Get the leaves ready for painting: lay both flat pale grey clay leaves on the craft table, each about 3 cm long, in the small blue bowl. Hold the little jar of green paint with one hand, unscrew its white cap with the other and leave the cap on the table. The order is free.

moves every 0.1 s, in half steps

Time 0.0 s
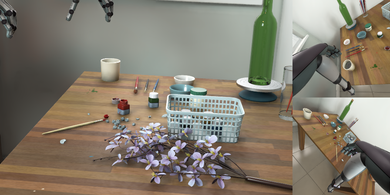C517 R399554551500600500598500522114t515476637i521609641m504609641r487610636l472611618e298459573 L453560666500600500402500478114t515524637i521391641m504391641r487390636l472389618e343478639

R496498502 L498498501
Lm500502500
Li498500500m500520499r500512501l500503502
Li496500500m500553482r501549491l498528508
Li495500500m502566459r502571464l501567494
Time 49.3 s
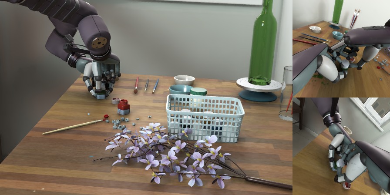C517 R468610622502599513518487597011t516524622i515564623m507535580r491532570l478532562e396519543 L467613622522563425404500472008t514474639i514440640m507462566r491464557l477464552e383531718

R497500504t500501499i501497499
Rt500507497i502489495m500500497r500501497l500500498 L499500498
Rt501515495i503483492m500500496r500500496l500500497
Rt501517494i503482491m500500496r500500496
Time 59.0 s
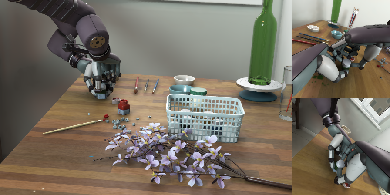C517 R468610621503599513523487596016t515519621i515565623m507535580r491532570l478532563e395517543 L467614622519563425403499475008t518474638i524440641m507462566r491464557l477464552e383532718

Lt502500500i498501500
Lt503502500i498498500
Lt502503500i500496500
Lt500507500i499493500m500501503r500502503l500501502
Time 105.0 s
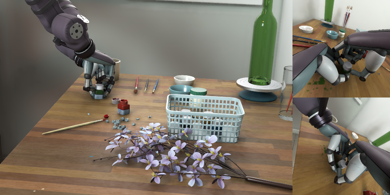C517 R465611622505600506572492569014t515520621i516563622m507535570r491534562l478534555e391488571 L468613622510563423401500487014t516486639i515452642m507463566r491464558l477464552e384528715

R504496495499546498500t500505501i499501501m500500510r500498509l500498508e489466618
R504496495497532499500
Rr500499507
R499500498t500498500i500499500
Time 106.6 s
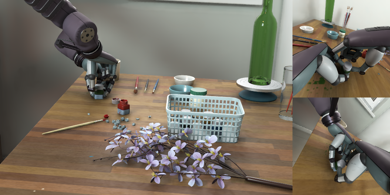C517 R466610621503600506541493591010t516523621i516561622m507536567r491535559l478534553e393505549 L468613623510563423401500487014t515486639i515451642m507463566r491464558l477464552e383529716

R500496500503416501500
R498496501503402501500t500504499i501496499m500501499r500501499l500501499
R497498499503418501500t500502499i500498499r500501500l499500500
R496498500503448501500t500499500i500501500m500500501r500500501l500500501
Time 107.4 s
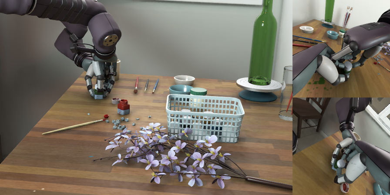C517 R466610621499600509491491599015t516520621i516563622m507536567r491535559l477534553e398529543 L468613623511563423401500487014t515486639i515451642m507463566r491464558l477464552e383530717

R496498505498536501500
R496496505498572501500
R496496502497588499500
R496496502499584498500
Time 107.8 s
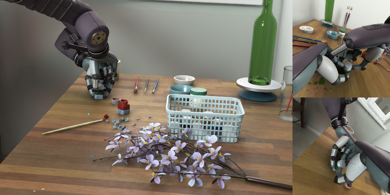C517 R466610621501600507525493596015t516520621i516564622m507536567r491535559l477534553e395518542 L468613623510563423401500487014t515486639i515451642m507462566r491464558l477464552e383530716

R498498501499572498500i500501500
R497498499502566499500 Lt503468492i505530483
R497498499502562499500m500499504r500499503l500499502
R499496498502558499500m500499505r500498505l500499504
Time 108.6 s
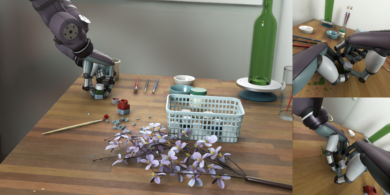C517 R466610621506600506579492560012t516522621i516563622m507535576r491532567l477532560e390486578 L468613622510563423401500487014t516486639i516451642m507463566r491464558l477464552e384529715

hold
Rt500501500
Rt499499500i500497499
Rt499500499i501495498m500500496r500501497l500501497 L497500499
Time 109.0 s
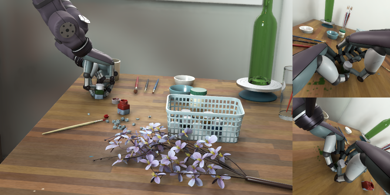C517 R466610621507600504583492555011t516523622i516563622m507535579r491532570l477531563e389483586 L468613622510563423401500487014t516486639i516451642m507463566r491464558l477464552e384529716

R498500501500496500500i500497499r500500496
R498500501501482502500t499502499m500500496r500500496l500501497
R496500500501464502500t500503500i500498500m500500496r500501496l500501497
R497500499500450500500m500500496r500501497l500501497 Lt503467491
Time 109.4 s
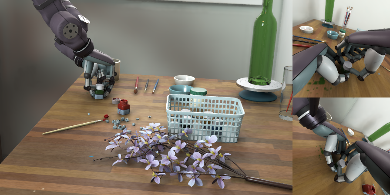C517 R466610621505600505577493564010t516524621i516562622m507535574r491533564l477533558e390485581 L468613623510563423401500487014t516486639i515451642m507463566r491464558l477464552e384529716

R498500501500444500500i501497499m500500496r500501497l500501497
R498500501500438500500t500503499i501496499m500500496r500501497l500501497e515598337
R500498500500430500500t500504499m500500496r500501497l500501497e515618350
R500496500502424499500t500505499i501496499m500501497r500501497l500501497e518626378
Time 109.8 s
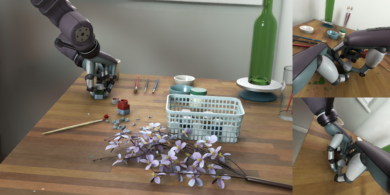C517 R466611621504600505550494586010t517524621i516562622m507535568r491534561l477534554e393497557 L468613623511563423401500487014t516486639i515451642m507463566r491464558l477464552e384530716

R498496501503416501500m500501498r500501497
R498496501503400501500t500506499i501494499m500502498l500501498 L498500501
R497496499503400501500t500504499i500497499m500500499r500501499l500501500
R496498500503426501500t500501500i500499500m500499501r500500501l500500501
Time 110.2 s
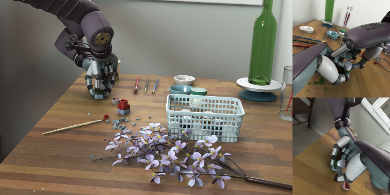C517 R467610621501600507502493600010t517524622i516562622m507537566r491536558l477535553e397518545 L468613623510563423401500487014t517486639i515451642m507463566r491464558l477464552e384530716

Rt500498500i500502500r500499502
R494500501501484502500i500502500
R495500503
hold
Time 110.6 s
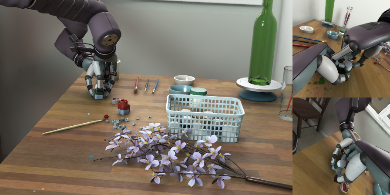C517 R466610621499600508491492599013t517522622i516563622m507536568r491534560l477535554e399524546 L468613623511563423401500487014t517486639i516451642m507463566r491464558l477464552e383530717

R496500505500514500500t499499500i500501500
R496498505500550500500
R495496503498582501500 L497498499
R496496502500594500500i500502500
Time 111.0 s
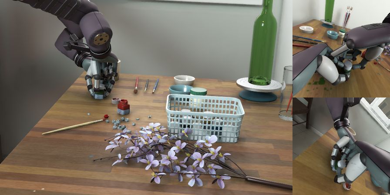C517 R466610621501600507518493598014t516521622i516564622m507536568r491534560l477535554e396517545 L468613623510563423401500487014t517486639i516451642m507462566r491464558l477464552e383530716

R496498500499590498500
R497498499499582498500
R497496499501576497500t500499500i500499500m500500501r500500501l500499501
R499496498502570499500 L498500501
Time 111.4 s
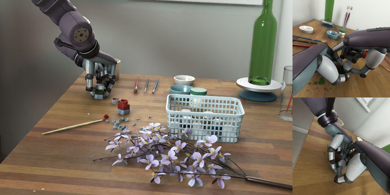C517 R465610622504600506559493580014t516521621i516564622m507536568r491534561l477534554e393496557 L468613623510563423401500487014t517486639i515451642m507463566r491464558l477464552e384529716

R503496496501568497500
R504496495499564498500t500505500i499501501m500499511r500498509l500498508e486440656
R504494495496548497500t500505500
hold
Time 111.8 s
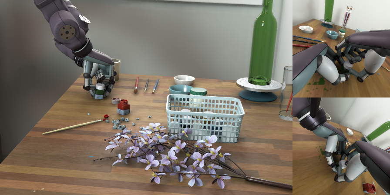C517 R466610621507600505582492557009t516524622i516563622m507534579r491532569l477532562e390485580 L468613622510563423401500487014t518485639i515451642m507463566r491464558l477464552e384529715

R503498496t500502500
hold
Rt499497500i500499500
R500500500500500500500t500499499i501496498m500500499r500500499l500500499 L496502502
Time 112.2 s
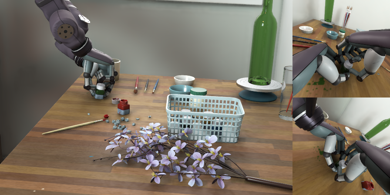C517 R466610621507600504583492555010t516524622i516563623m507535579r491532570l477532562e389484584 L468613622510563423401500487014t519485639i515450642m507463566r491464558l477464552e384529715

Rt500502499i501494498m500500496r500500496l500501497 Lt499469492
R498500501500496500500t500504499
R496500502501480502500t500505499i501495499m500500496r500500496l500501497
R496502502501460502500t500505499i501495498m500500496r500501496l500501497
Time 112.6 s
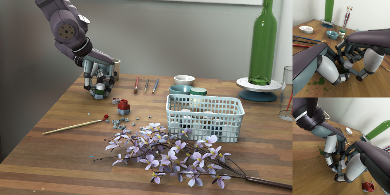C517 R466610621506600505581492559008t517525621i516561622m507535575r491533565l477533559e390484583 L468613622510563423401500487014t518485639i515451642m507463566r491464558l477464552e384529716

R497502499501442502500t500505499i501494498m500500496
R497500499500432500500m500500496r500501497l500501497
R499500498500420500500m500500496r500501497l500501497e520604350
R501498497499410498500m500500496r500501497
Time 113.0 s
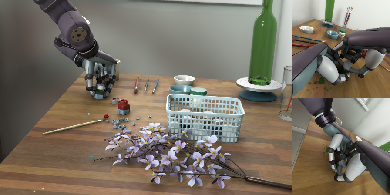C517 R466610622504600506554493584008t518525621i516561622m507535569r491534561l477535555e392494561 L468613623511563423401500487014t518485639i515451642m507463566r491464558l477464552e384530716

R501496497502398499500t498504499m500501497r500501497l500501497
R501496497502384499500
R502496495504398500500m500502498r500502498l500501498
R500498496503430501500t497506499i501495498
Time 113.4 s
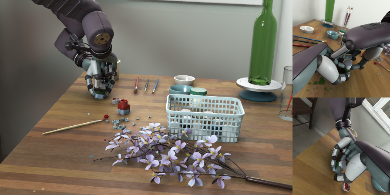C517 R466610621500600507500493600009t518524621i516560622m507537566r491536558l477536552e397515549 L469613623511563423401500486013t519485639i515450642m507463566r491464558l477464552e383530716

R498498496503464501500
hold
hold
Lt498469492
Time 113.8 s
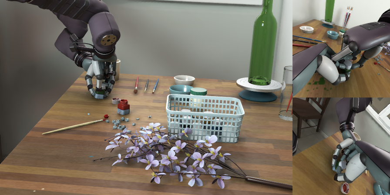C517 R466610621499600508491492599009t518525622i516560622m507537566r491537557l477536552e399520549 L469613623511563423401500487013t519485639i515450642m507463566r491464558l477464552e383530716

Rt498505499i501496498
Rt499502499i500498499
Rt500499500i500501500
Rt500496500i500503500
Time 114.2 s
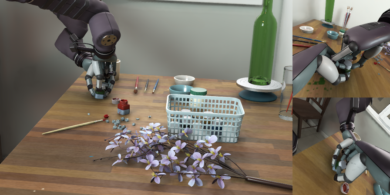C517 R466610621499600508491492599010t518524622i516561622m507537566r491537557l477536552e399520548 L468613623510563423401500487014t518485639i515451642m507463566r491464558l477464552e383530716

Rt499496501i499504500
Rt499497500
hold
Ri500503500
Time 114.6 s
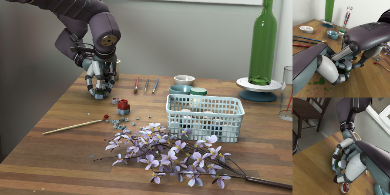C517 R466610621499600508490492599014t517520622i516563622m507537566r491537557l477536552e399520548 L468613623510563423401500487014t517485639i515450642m507463565r491464558l477464552e383529716

R497498504500506500500
R497496504498540501500
R497496504498578501500i499503501
R497496504497600499500 Lt498469492
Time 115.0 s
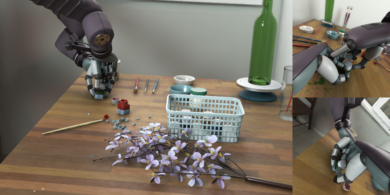C517 R466610621500600508514492599015t517520622i516565622m507537566r491537557l477536552e397515548 L468613623510563423401500487014t516485639i515450642m507462566r491464558l477464552e383529716

R497498499499604498500i499503501
R496498497499598498500
R498498496501588497500i500499500
R501496497501580497500 Lt503469492
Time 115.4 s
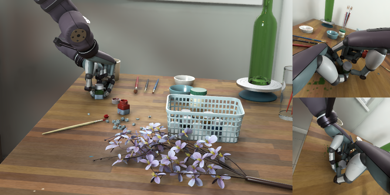C517 R465610622504600506562493578016t517520622i516565622m507537566r491537557l477536552e392495561 L468613623510563423401500487014t513485639i515450642m507463566r491464558l477464552e384529716

R505496493501576497500t499503500i500498500m500498507r500497506l500497505 L498500501
R506494495499560498500t499505500i500496501m500498514r500496513l501496511
Rt499504500i500501501e492472585 Lt504469492
Ri499502500r500499507l500499506
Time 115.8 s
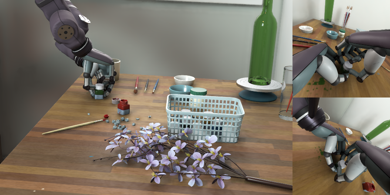C517 R466610621507600505582491556010t517524622i516562623m507535579r491532570l478532562e390485581 L468613622510563423401500487014t514485639i516450642m507463566r491464558l477464552e384529715

Rt499499499i500498499r500500501
Rt499500499i500494498m500500498r500500498l500500498
R500500500t499503498i501492497m500500496r500500496l500500497
R498500501498484501500t500505499i501494498 L498502501
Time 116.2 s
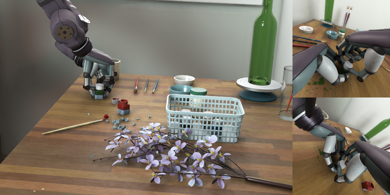C517 R466610621507600505583492555010t516522621i516560622m507535577r491533567l478532560e390484583 L468613622510563423401500487014t514485639i516450642m507463566r491464558l477464552e384529716

R496500502498460501500t500507498i501494498m500500496r500500496l500500497 Lt504468492
R497500499500440500500t500506499m500500496r500501496l500501497
R496500497500426500500m500500496l500501497e519580349 L498500501
R499498498500408500500m500500496r500501497l500501497e524606355
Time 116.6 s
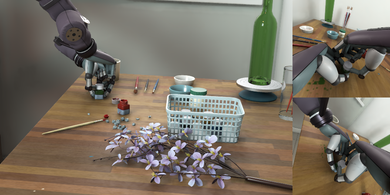C517 R466610622505600505562493578009t517524621i516560622m507535572r491533563l478533557e392490568 L468613622510563423401500487014t515485639i516451642m507463566r491464558l477464552e384529716

R499498498500392500500m500500496r500501497l500501497
R499496498503378501500e541642414
R500496496504382500500t500504499i501496498
R498496496504414500500t500501500i500499500m500500501r500500501l500500501
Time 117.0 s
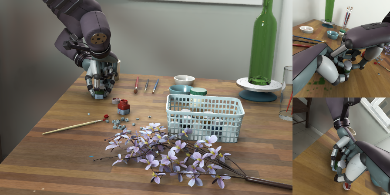C517 R466610621501600507505493600009t517523621i516560622m507535569r491534560l478534554e397510552 L468613623510563423401500487014t516485639i515451642m507463566r491464558l477464552e384529716

R496498497503450501500t500499500i500502500m500500502r500499502
Rt499497500i499504500l500499501
Ri500503500
hold
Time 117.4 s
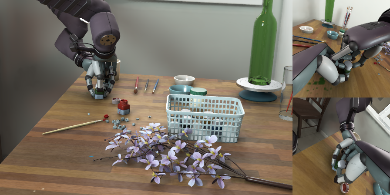C517 R466610621499600508491492599013t516520622i516563622m507535571r491533562l478533556e400516552 L468613623510563423401500487014t516485639i516451642m507463566r491464558l477464552e384530716

R496498502500508500500t500499500
R496498502500544500500
R496496502500582500500
R498496501498610501500
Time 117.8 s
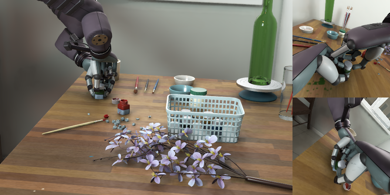C517 R466610621501600508517492598014t516520622i516563622m507535571r491533562l478533556e397511551 L468613623510563423401500487014t516485639i515451642m507462566r491464558l477464552e384529716

R498498501498618501500i499502501
R499498498499608498500
R499496498501596497500
R502494495500586496500t500503500i500498500m500500507r500499506l500499506
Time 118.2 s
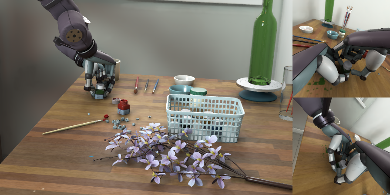C517 R465610622504600506568493573015t516520622i516564623m507535571r491533562l478533556e392492565 L469613623510563423401500487014t516485639i515451642m507462566r491464558l477464552e384529716

R506494495498566496500t500505500i500495500m500500509r500499508l500499507
R506494495i499500500
Rt500503500i500502500
Rt499499500i500498499
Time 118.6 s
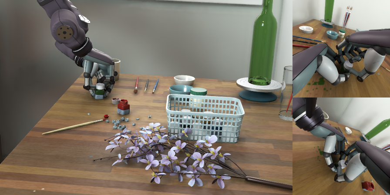C517 R466610621507600505583492555010t517524622i516563623m507535579r491532570l478532562e390484582 L469613622510563423401500487014t516485639i515451642m507462566r491464558l477464552e384529715

Rt499500499i501494498m500500498r500500498l500500498
Rt499503499i501491497m500500496r500500496l500500497
R498500501500482500500
R496500502500458500500t500506499m500500496r500500496l500501497
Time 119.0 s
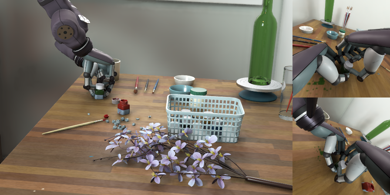C517 R466610621506600504581492559010t516523621i516560622m507535576r491532566l478532560e390484582 L468613622510563423401500487014t516485639i515451642m507463566r491464558l477464552e384529716

R497500499500436500500m500500496r500501496l500501497
R497498499500416500500m500500496l500501497e521584354
R499496498500400500500i501494498m500500496r500501497l500501497 Lt503468491i505530483
R501494497503386501500m500500496r500501497l500501497
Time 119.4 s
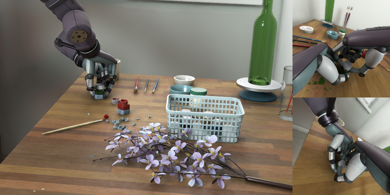C517 R466610622503600505547494588008t518524621i516560623m507535571r491534562l478533556e393495562 L468613623511563423401500487014t517485639i515451642m507463566r491464558l477464552e384530716

R501494497504376500500
R500494496504390500500m500501497r500501497l500501497
R500494496504424500500t497504499
R496494497m500501498r500501498l499501498
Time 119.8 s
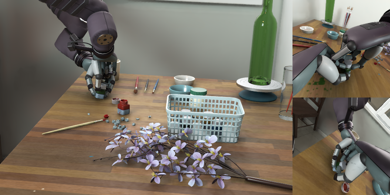C517 R466610621500600508494492600006t519526621i516557622m507536567r491535559l478534552e399514552 L469613623511563423401500486013t521484639i515450642m507463566r491464558l477464552e383530716

R497492499m500502498r500502499l499501499
R500490500t497505499i501494498 Lt497469492
Ri501494498
Rt498505499i501494498
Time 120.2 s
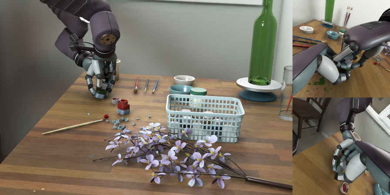C517 R466609621499600508491492599005t517527621i516556623m507538565r491537558l477535552e399515552 L469613623510563423401500487013t521484639i515450642m507463566r491464558l477464552e384529716

Ri501494497 Lt495470492i506531483
Rt498505498
R499494503t498506498i501493497
Rt499506498
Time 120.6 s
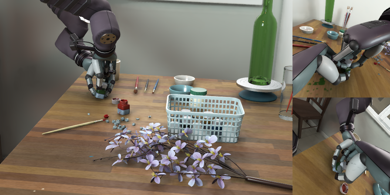C517 R466609621499600508490492599004t516528621i517555622m507538565r491537558l477535552e400515552 L469613623510563423401500487013t520484639i514450643m507463566r491464558l477464552e384529716

R500500500 Lt495470492i506532481
R500504500t500505498i501496498
Rt500502499i500499499
Rt500499500i500501500
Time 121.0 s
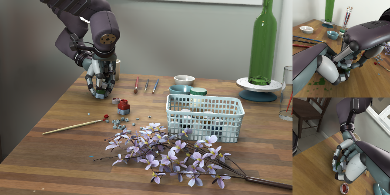C517 R465609621499600508490492599003t517528621i517555622m507538565r491537558l477535552e400515552 L469613623510563423401500487013t518484638i515449643m507463566r491464558l477464552e384529716

Rt499496501i500503500
Rt498493502i499504500
Rt498491501i499510500m500498506r500498505l501498504
Rt497490501i498511500m500499507r500496508l501497506
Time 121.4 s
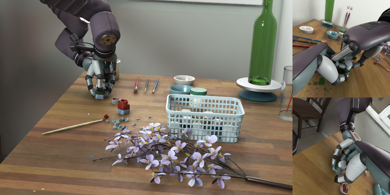C517 R466609621499600508490492599015t516520623i516563622m507537568r491535560l477534554e400516552 L469613623510563423401500487013t514484639i516449642m507463566r491464558l477464552e384529716

Rt499494499i499510500m500499507r500496508l501497507
R498498501500502500500t500499499m500500507r500498506l500499506
R502500504500510500500t501502499i499505501m500499506r500500504l500499505
R505500504500520500500i499503501m500499506r500500503
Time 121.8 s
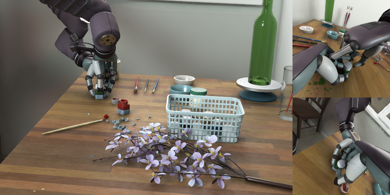C517 R466610621499600508493491599020t515517622i515568622m507536577r491532568l478532562e400516552 L469613623510563423401500487013t513484639i516450642m507462566r491464558l477464552e384529716

R505498506500520500500r500500502
Ri499501502 Lt504470492i505532482
R501498502
R498500501497502499500i500500501
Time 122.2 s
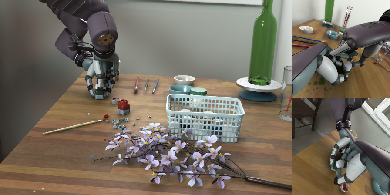C517 R467609621500600509500491600020t516518622i515569623m507535580r491532570l478531562e399514552 L469613623510563423401500487013t513484639i515450642m507462566r491464558l477464552e384529716

Ri500499500
R498500501
Ri500498500
hold
R496500502500512500500i500498499 Lt505470492
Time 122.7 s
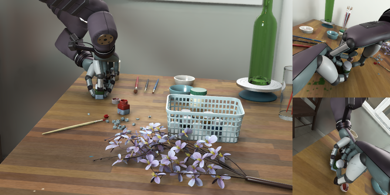C517 R467609621500600508500492600019t516518622i515567623m507535580r491532570l478531562e399514552 L468613623510563423401500487013t513484639i515450642m507463566r491464558l477464552e384529716

R496498500500536500500i500499499
R494498501500562500500
R495496503499582498500
R495496503499592498500
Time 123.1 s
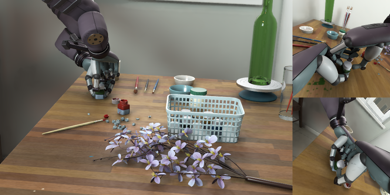C517 R467610622502600508527492596018t516518622i515566622m507535580r491532570l478531562e396505553 L469613622510563423401500487013t514484639i515450642m507463566r491464558l477464552e384529716

R496496502499594498500
R497498499500588500500t500501500i500499500
R502498495499578498500t500504499i500497499m500500498r500500498l500501499
R503498494499562498500t500505500i500496501m499500500r500500501l500500501
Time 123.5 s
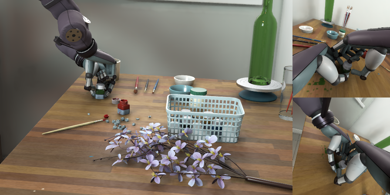C517 R466610622505600506569492572015t515519621i516563622m507535579r491532570l478532562e392490569 L469613623509563423401500487013t515484639i515450642m507463566r491464558l477464552e384529715

R504496495499538498500i500496501r500500501l500500501 L496500500
Ri499502501m500500501l500500501
Rt500499500i500499500
Ri501497499r500500499l500500499
